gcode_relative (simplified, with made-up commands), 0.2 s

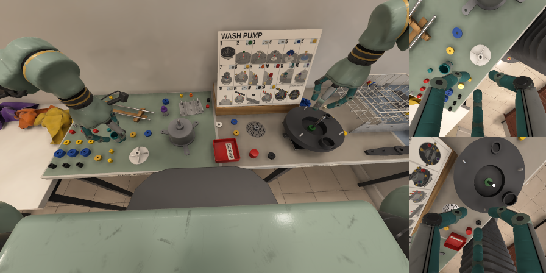R 439 -430 211, -3 -2 -100, -99 -12 3, 45, tips 0 -30 146, 26 16 146, -26 16 146. L 359 294 170, 0 1 -100, -42 -91 0, 39, tips 0 32 147, 22 -13 147, -22 -13 147. Base. Camera 94 -3 558, 53 -2 -85, -4 -100 0

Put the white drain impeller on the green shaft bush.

T1 G91 G1 X-0.1 Y-0.4 Z-0.1 A0.0 B0.0 C0.0 S44.8
T2 G91 G1 X-0.6 Y-6.2 Z-21.9 A-0.5 B0.1 C-3.5 S13.4
T2 M100 (thumb) 0.0 -7.1 -3.2
T2 M100 (index) -15.6 9.5 -7.2
T2 M100 (middle) 15.6 9.5 -7.2
